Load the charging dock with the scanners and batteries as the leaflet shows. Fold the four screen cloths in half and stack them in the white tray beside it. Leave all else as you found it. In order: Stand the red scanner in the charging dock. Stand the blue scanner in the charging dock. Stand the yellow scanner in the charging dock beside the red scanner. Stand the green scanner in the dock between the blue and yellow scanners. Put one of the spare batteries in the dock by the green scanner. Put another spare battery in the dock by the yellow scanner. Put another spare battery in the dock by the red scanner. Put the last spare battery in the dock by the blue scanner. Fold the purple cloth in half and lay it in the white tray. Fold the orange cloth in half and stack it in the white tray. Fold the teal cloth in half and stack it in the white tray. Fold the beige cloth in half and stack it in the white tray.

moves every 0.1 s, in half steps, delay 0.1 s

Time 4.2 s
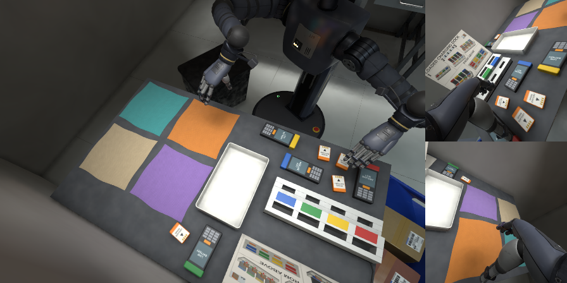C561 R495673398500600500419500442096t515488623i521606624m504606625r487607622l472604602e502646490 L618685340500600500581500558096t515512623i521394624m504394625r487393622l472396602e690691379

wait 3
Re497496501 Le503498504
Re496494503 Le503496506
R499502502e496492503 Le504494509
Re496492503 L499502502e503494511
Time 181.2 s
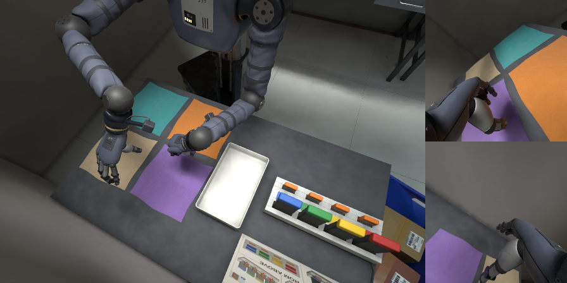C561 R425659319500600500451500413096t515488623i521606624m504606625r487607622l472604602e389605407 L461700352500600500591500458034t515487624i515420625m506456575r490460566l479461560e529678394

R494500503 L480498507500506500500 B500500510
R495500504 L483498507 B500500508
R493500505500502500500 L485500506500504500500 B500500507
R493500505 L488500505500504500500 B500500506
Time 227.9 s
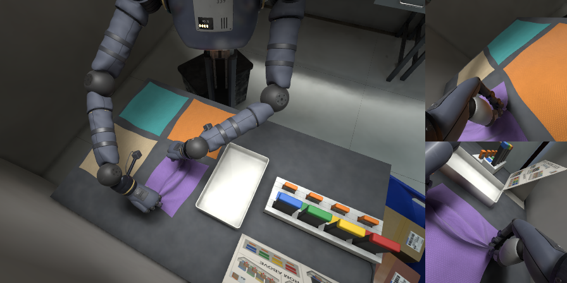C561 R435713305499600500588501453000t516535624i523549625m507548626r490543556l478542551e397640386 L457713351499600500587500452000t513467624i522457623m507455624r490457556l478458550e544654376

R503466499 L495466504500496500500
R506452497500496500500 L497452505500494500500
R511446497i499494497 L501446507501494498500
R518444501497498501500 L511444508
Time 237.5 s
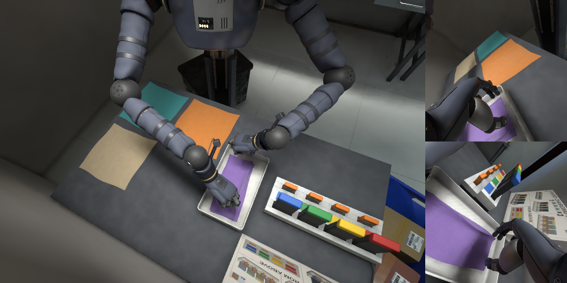C561 R498703307490598481588500452051t515514625i524580625m506580626r490540566l479539559e420640375 L518703355500600500589500455051t515486625i524421625m507420625r490460566l479461560e598649391

R452496576509506496500e447564576 L459498580e505510516
R452500579509508496500e458564582 L459500580
R452500581509508496500e466560588 L459498580
R453500582509506496500e475558591 L458498582
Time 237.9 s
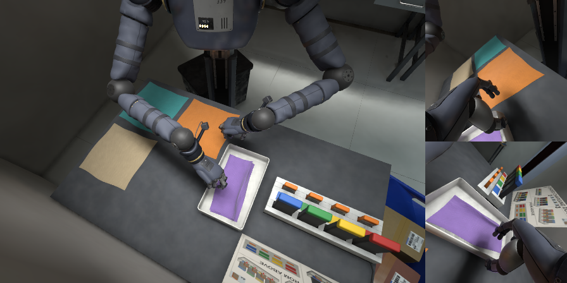C561 R488702324493599487585499448053t515513625i524580625m506581626r490540566l479539559e408654391 L510702372501600500589499455052t515487624i524420625m506420625r490460566l479461560e599652395

R453500582509504496500e482554595 L458500582
R456502581509504496500e489550596 L460502581
R456506581508498498500e493542596 L460504581
R458512582508492498500e485526590 L460508581
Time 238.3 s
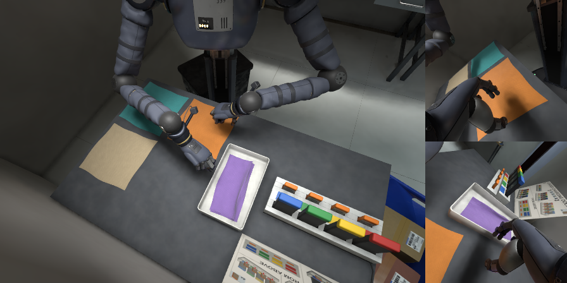C561 R478702341496600493583499444053t515513625i524580625m506581626r490540566l479539559e403666412 L501702389500600500589500455052t515487624i524420625m506420625r490460566l479461560e596657399

R458516582508488498500e467506578 L463516580
R459524580507488499500e452490567 L464522578
R463536573505488498500e451484560 L465534572
R468546562506490497500 L469544561500502500500
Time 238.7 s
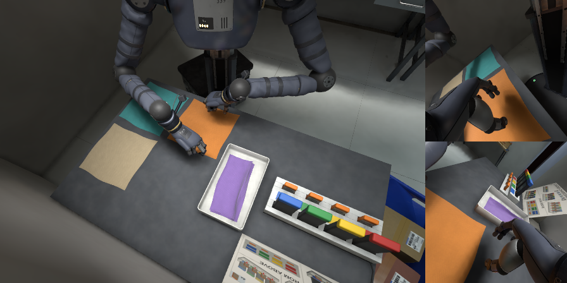C561 R469705359498600498587501450053t515513625i524580625m506581626r490540566l479539559e397668429 L493705407500600500589500455052t515487624i524420625m506420625r490460566l479461560e591663404

R478548540 L481548540
R489544519 L490542518
R497534505 L497532505
R500526500 L500524500
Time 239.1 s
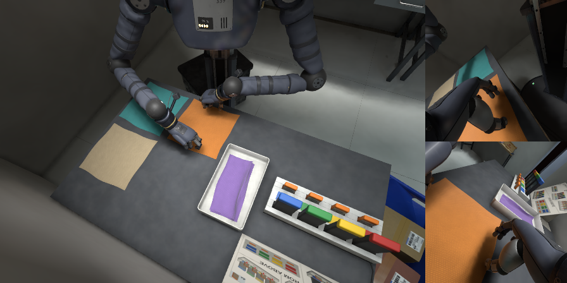C561 R464714368500600500589500454053t515513625i524580625m506581626r490540566l479539559e392666438 L488715416501600500589499454052t515487624i524420625m506420625r490460566l479461560e586668410

R500518500 L502518501
R500514500 L500514500
R500510500 L500510500
R502508501 L501508498
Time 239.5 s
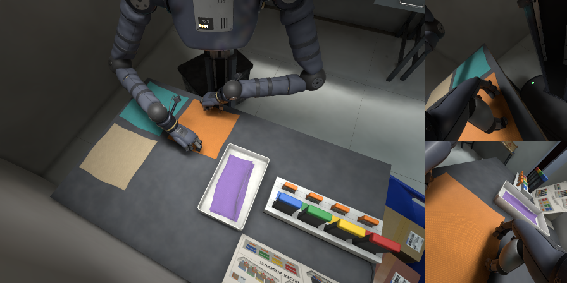C561 R464719368500600500589501454053t515513625i524580625m506581625r490540566l479539559e393667439 L488719416500600500589500454052t515487624i524420625m507420625r490460566l479461560e586669411

R500508500t500501500 L501510498i499499500
R499508502 Li499498500
Lt500499500
Rt500502500 Lt500499500m500499501
Rt500505500i500496501m500497501 Lt500495500i500503501m500503501
Ri500495500m500496500 Li500504500m500504500
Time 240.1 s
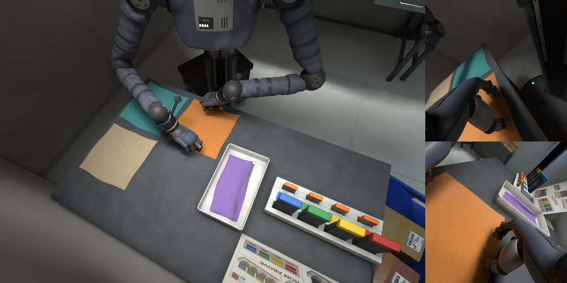C561 R464719368500600500589500454053t515512624i524580625m506580625r490540566l479539559e393667439 L488719416500600500589500454052t515487624i524421625m506421625r490460566l479461560e586669411

R499508502502498501500m500495500 Li500505500m500505500
Rt500505500i500494500m500495500 Lt500495500i500505500m500505500
R497508501i500495500 Lt500499500m500505500
Ri500495500m501500500 Li500505500m500505500
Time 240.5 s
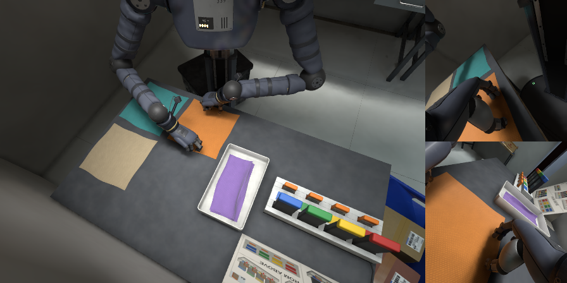C561 R464719368500600500589500455048t515514625i524576626m506578625r490540566l479539559e393667438 L488719416499600500589501454049t515487625i524423626m506424625r490460566l479461560e586669411

Rt500505500i500493500 Li500506500m500505500
Lt500499500m500505500
Rt500506500i499498500 Li499506500m500506500
Rt500505500i499498499 Li499501500m500503500
Rt500506500m499500500 Lt500494500i499504499m500503499l500500499
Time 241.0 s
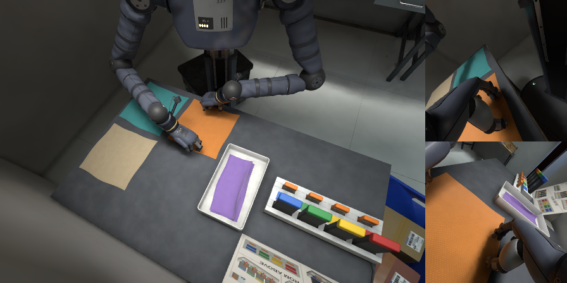C561 R464719368500600500589500455045t515517625i524575626m507578625r490540566l479539559e393667438 L487719416499600501589501454048t515488625i524425626m507426626r490460566l479461560e586669411

Lt500489499i499507498m500505498r500500497l500500498
Rt501507500i500498500 Lt501487498i499508498m500506498l501500497
Rt501507499i500499500 Lt501488499r500500497
Rt501504499i500498500m500499500 Lt501489499i500507499m500503500r500500497l501500497
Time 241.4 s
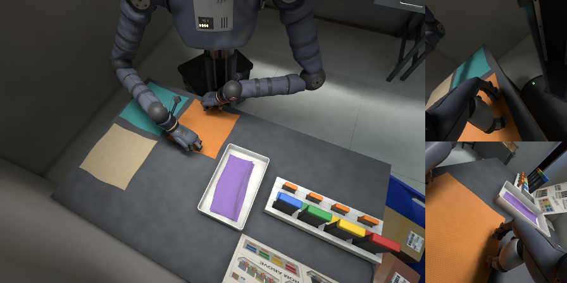C561 R464719368499600500589501455043t514519625i524575626m506579625r490540566l479539559e393667438 L488719416500600500589501454040t515483624i524426625m506431624r490460563l479461557e586669411

Rt501509498i500495499m500496499r500500499l500500499 Lt501493499i500508499m500502500
Rt501512498i499493499m500494499r500500497l500500497 Lt501492499m500502500r500500497l500500498
Rt501511498 Li499508500m500502500r500499497l500500498
Rr500500497 Lt500494500m500503500l500500498
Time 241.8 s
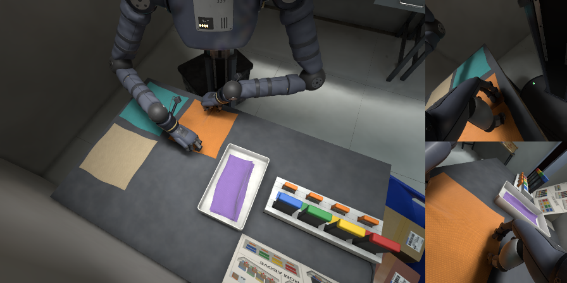C561 R464719368500600500589500455032t515527624i524574625m506575624r490540564l479539557e393667438 L487719416499600501589501455031t515477623i524428625m506434624r490460560l479461555e586669411

Rt500505499i500493499m500498500r500500497l501501498 Lt500495500i499509499m500503500r500499497l500499498
Rm500498500l501501498 Lt500496500i499509499m500503500l500499498
Rm500498500r500500497l500501498 Lt500496499i499510498m500503499r500499498
Rt500503499i499493499m500498500r500500497l500500498 Lt500496499i499510498m500503499l500499499
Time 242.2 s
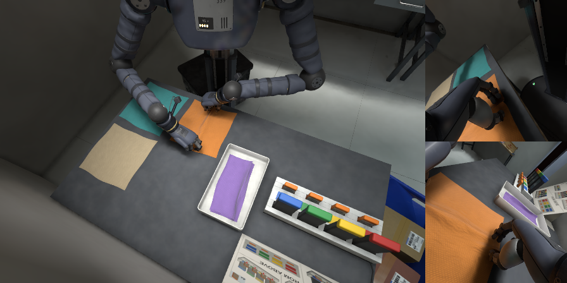C561 R464719368500600500589500455025t516532623i524572625m506572624r490540561l479540555e393667438 L487719416499600501589501454024t515472623i524430626m506437624r490459557l478460552e586669411

Ri499493499l500500498 Lt500496499i499511498m500503499r500499499
Rr500501498l500501498 Lm500502500r499499499l500499499
Rt500502500m500499500l500501498 Lr499498499
Rt500502500r499501498 Lt500498500m500501501
Rt500504500i499492499m500498500r499501499 Lt500496499i499510498m500502500r500499500
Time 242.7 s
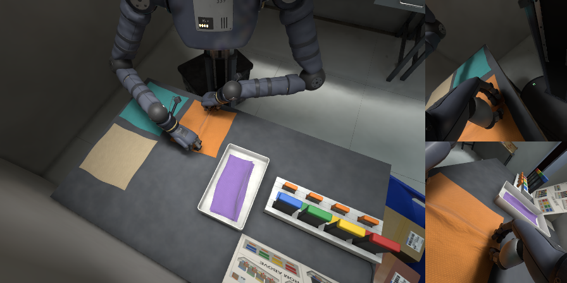C561 R464719368500600500589500455021t516534622i524571625m506570624r490541557l479541552e393667438 L487719416499600501589501455016t515468622i524433625m506440623r490457556l478458551e586669411

Rt500509498i499490499m500496499 L507508495t501492498i499513497m500505499
R497506501t500509497i499490498m500495499r500502499 Lt501492498i499513497m499505498
Rt500509497i499489498m500495499 Lt501493498i499512497m499505498
Ri499491498m500496499 Lt500495499i499508498m500504499
